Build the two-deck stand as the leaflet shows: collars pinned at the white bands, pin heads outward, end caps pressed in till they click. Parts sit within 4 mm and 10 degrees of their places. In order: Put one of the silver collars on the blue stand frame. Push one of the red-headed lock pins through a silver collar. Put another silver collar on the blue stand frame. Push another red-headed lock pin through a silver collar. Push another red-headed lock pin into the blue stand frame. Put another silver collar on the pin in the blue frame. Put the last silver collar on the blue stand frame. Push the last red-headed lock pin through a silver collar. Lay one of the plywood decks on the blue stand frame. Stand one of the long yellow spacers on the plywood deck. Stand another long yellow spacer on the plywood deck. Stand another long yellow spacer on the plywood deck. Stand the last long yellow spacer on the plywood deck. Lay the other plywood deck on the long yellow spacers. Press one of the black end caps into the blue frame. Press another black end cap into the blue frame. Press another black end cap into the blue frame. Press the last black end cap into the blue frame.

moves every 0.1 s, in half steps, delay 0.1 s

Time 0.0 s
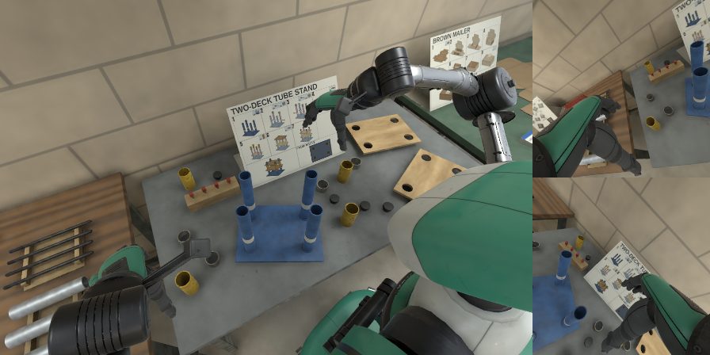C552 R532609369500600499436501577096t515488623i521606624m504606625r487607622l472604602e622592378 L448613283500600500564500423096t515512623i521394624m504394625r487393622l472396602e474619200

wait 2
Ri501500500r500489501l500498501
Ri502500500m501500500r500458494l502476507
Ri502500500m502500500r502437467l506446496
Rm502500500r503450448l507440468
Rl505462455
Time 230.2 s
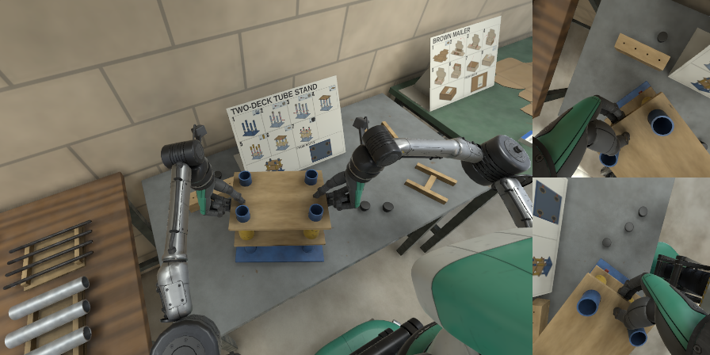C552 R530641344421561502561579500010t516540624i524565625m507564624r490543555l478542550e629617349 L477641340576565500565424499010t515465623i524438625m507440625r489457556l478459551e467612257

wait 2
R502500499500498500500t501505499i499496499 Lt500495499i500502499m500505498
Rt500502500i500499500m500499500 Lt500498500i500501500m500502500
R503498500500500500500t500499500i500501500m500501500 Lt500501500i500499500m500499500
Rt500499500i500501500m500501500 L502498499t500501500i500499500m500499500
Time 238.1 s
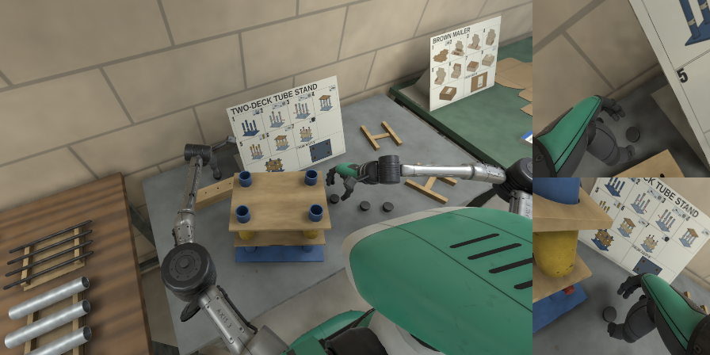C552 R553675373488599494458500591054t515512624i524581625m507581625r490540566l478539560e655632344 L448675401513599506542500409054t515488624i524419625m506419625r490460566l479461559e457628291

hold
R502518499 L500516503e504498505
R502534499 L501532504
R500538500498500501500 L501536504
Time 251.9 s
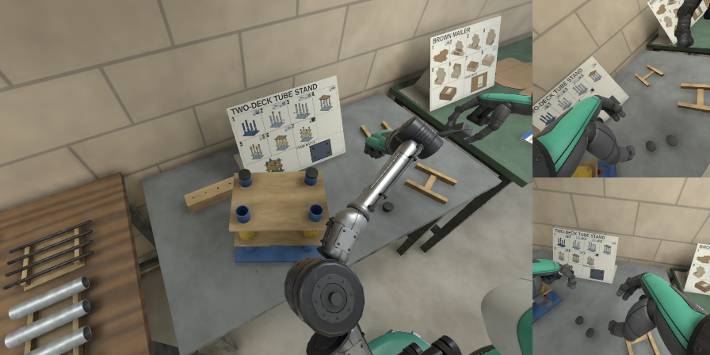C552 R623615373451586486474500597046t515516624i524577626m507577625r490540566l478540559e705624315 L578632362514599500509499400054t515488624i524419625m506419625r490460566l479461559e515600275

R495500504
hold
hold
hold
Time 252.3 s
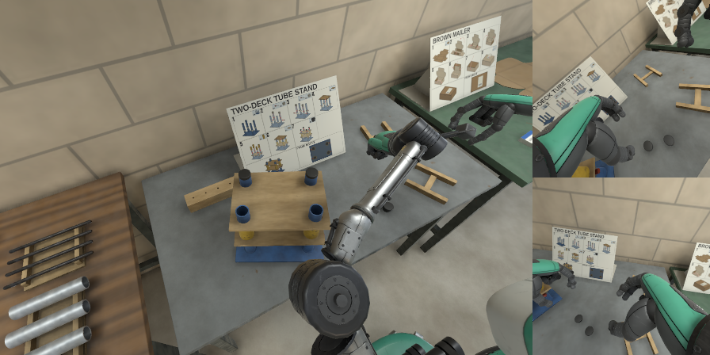C552 R623616373451586486474501597046t515516624i524577626m507577625r490540566l478540559e708624314 L578633362514599500509499400054t515488624i524419625m506419625r490460566l479461559e518600274

hold
hold
hold
L500520500
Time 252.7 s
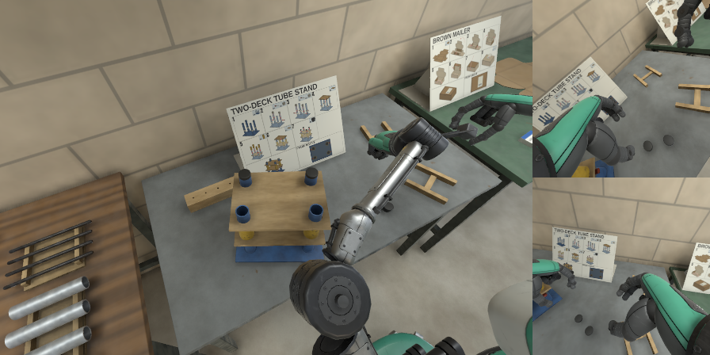C552 R624615373451586486474501597046t515516624i524577626m507577626r490540566l478540559e708624313 L578633362514599500509499400054t515488624i524419625m506419625r490460566l479461559e518600274

L500544500
L498570501
L497588502e484528502
L497602502501500502500
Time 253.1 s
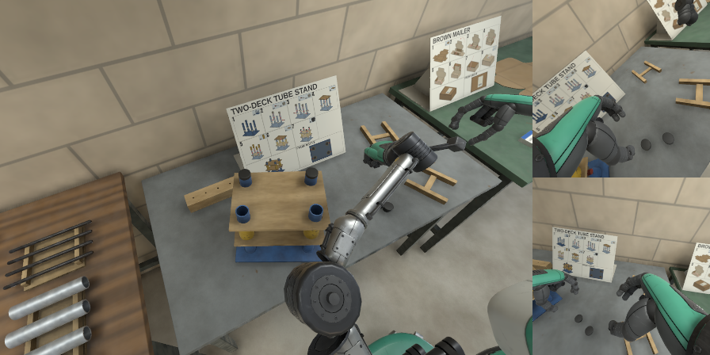C552 R624615373451586486474501597046t515516624i524577626m507577625r490540566l478540559e708624314 L578644363514599500509499400054t515488624i524419625m506419625r490460566l479461559e516604275

L497606502
L498604501
L498592501e496534508
L498568501
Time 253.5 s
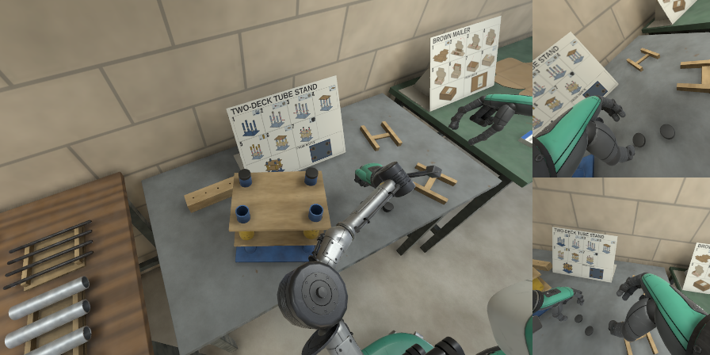C552 R624615373451586486474501597046t515516624i524577626m507577625r490540566l478540559e708624314 L578667363514599500509499400054t515488624i524419625m506419625r490460566l479461559e513612276

L500546500
L500524500
hold
hold
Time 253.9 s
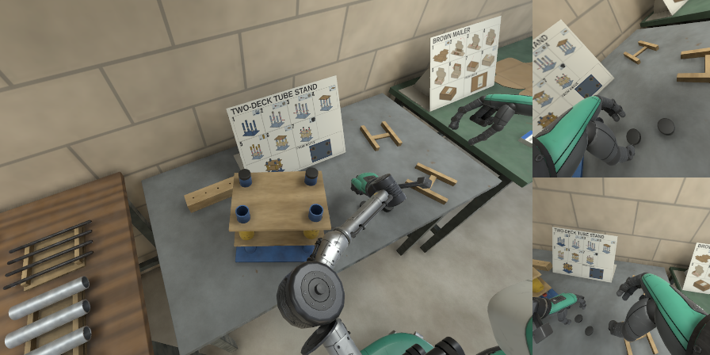C552 R623615373451586486474501597046t515516624i524577626m507577625r490540566l478540559e708624313 L577675364514599501509499400054t515488624i524419625m506419625r490460566l479461559e513617277

hold
L502514496
L504530495
L502536496500502500500
L500532497
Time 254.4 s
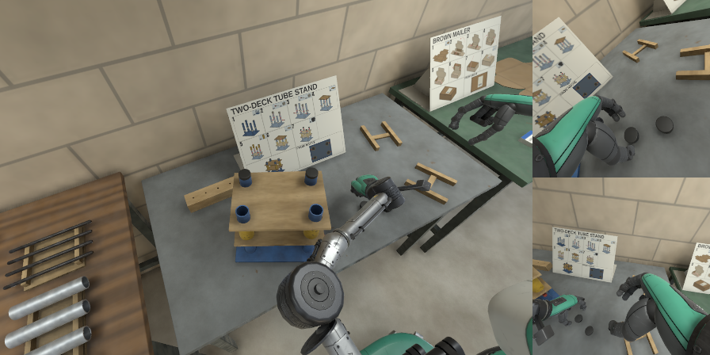C552 R624615373451586486474501597046t515516624i524577626m507577626r490540566l478540559e708624313 L578679363514599501509499400054t515488624i524419625m506419625r490460566l479461559e513618278

L500528497
L500524497e501504502
L500516500
L500504500
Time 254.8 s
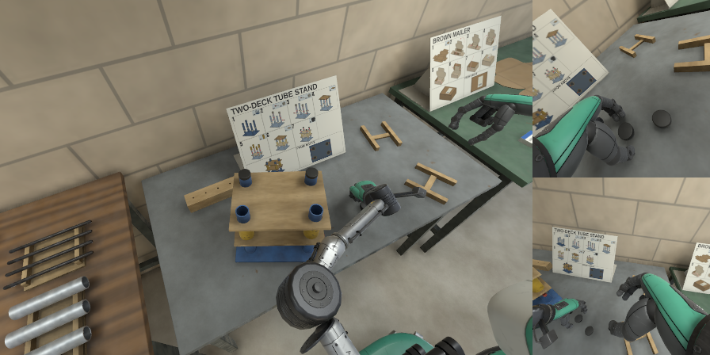C552 R624615373451586486474501597046t515516624i524577626m507577625r490540566l478540559e708624313 L578685363514599500508499400054t515488624i524419625m506419625r490460566l479461559e513621278

hold
hold
Lt500496500i500503500m500503500
Lt500494500i500505500m500505500
Li500505500m500505500
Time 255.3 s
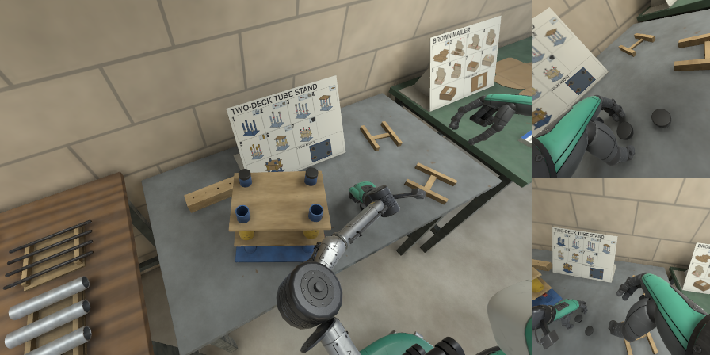C552 R624615373451586486474501597046t515516624i524577626m507577625r490540566l478540559e708624314 L578686363514599501509499400053t515487624i524420625m506419625r490460566l479461559e513621278

Lt500496500i500505500m500505500
Lt500496500i500505500m500505500
Li500505500m500505500
Lt500496500i500505500m500505500
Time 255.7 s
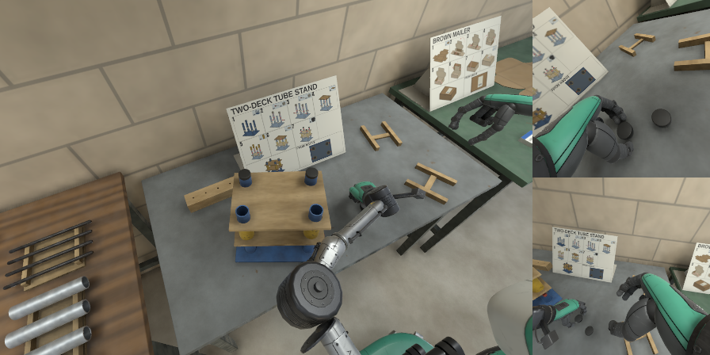C552 R624615373451586486474501597046t515516624i524577626m507577626r490540566l478540559e708624314 L578686363514599501509499400040t515481624i524426625m506426625r490460566l479461559e513621278

Lt500496500i500505500m500505500
Lt500496500i500505500m500505500
Lt500496500i500506500m500505500
Lt500499500i500506500m500505500
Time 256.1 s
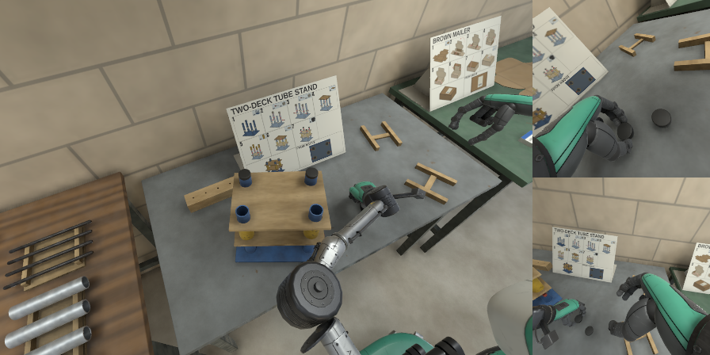C552 R624615373451586486474501597046t515516624i524577626m507577625r490540566l478540559e708624314 L578686363514599501509499400029t515477624i524433626m506432625r490460566l479461559e513621278

Lt500497499i499502499m500502499
Lt501488497i499504498m500504497r500500498l500500499
Lt502480495i499507498m500507497r500500497l500500497
Lt502479495i499509498m500508497
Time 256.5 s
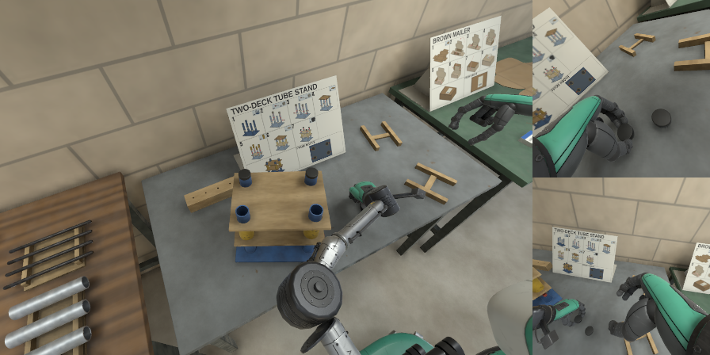C552 R624615373451586486474501597046t515516624i524577626m507577626r490540566l478540559e708624314 L578686363514599501509499400027t515477624i524435625m506435625r490460565l479461559e513621278

Li498510497m500509497r500500497l501500497
Li498511497m499510496r500500497
Ll501499498
Lr500500497l500500498
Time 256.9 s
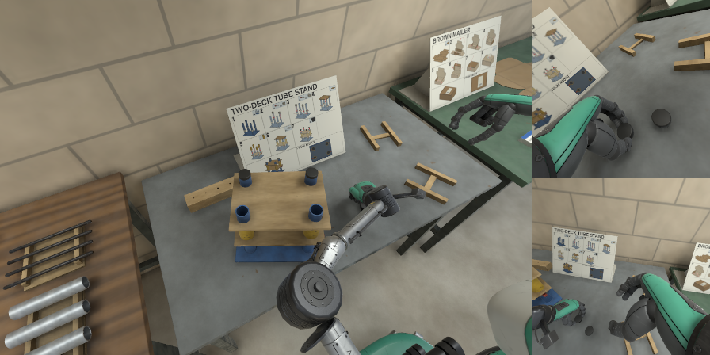C552 R624615373451586486474501597046t515516624i524577626m507577626r490540566l478540559e708624314 L578686363514599501509499400025t515475624i524435625m506434625r490460561l479461555e513621278

R500502500t500498500i500503500m500503500 L500496500
R500518500503496493500t500496500i500504500m500504500 L500478500r500499497l500500498
R501540502507492485500 L500458500
R501566502510490476500 L500444500
